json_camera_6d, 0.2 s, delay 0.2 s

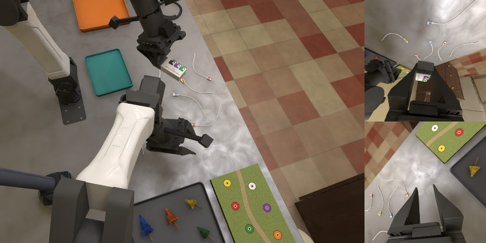R 32 64 688, 45 38 81, -23 92 -31, 37. L -67 -175 716, 30 63 71, 58 -72 39, 36. Camera 733, 7 -44 -89
{"right": {"position": [0.032, 0.064, 0.688], "rotation": [0.862, 0.050, -0.505, -0.233, 0.923, -0.305], "gripper": 0.037}, "left": {"position": [-0.067, -0.175, 0.716], "rotation": [-0.758, -0.292, 0.584, 0.577, -0.717, 0.391], "gripper": 0.036}}

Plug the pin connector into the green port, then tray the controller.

{"right": {"position": [-0.022, 0.029, 0.732], "rotation": [0.882, -0.222, -0.417, 0.039, 0.914, -0.404], "gripper": 0.037}, "left": {"position": [-0.068, -0.174, 0.716], "rotation": [-0.753, -0.294, 0.588, 0.584, -0.710, 0.394], "gripper": 0.026}}
